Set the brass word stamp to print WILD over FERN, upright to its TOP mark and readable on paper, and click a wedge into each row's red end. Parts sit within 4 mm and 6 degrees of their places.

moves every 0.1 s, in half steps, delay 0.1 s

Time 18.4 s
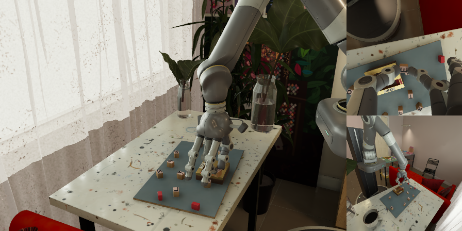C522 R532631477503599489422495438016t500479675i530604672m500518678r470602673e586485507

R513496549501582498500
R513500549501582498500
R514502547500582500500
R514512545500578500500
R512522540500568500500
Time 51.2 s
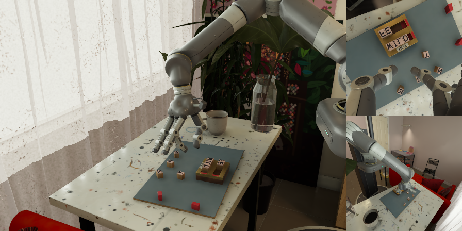C522 R511631511513597478426495433030t500472676i530624657m500525678r470622659e586514545

R466500544509418511500e472516490
R466502544507418511500e480516496
R469514542504422512500e484516499
R473524537503430511500e488520504
R482528528502450507500
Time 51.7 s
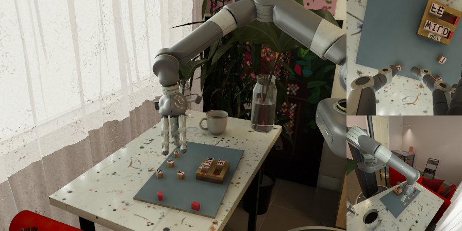C522 R501634524513599495500495400030t500472676i530624657m500525678r470623659e578520543

R488524517503470505500
R496514507501486504500
hold
hold
hold
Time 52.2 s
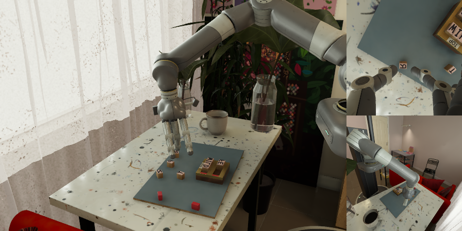C522 R500638526511599497515495401030t500472676i530624657m500525678r470623659e577522544

R500510500
R499520502t500501500m500499500r500502498
R500526500t500504499i500498502m500495499r500501499
R500524500t500504500i500501500m500497500r500502498
R500520500t500505500m500495500
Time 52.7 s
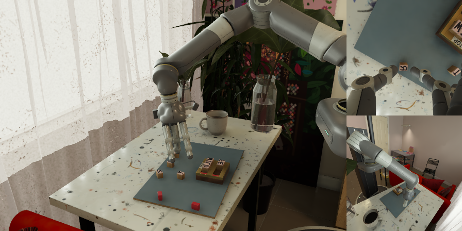C522 R500642526511599497515496401026t500474676i530624658m500523678r470622659e576524544

R500514500t500504500m500496500
R500508500t500505500m500495500
Rt500501500m500499500
Rt500502499i500499500m500496498r500502498
Rt500505498i500495504m500492497r500497502
R501498498i500492507r500493506
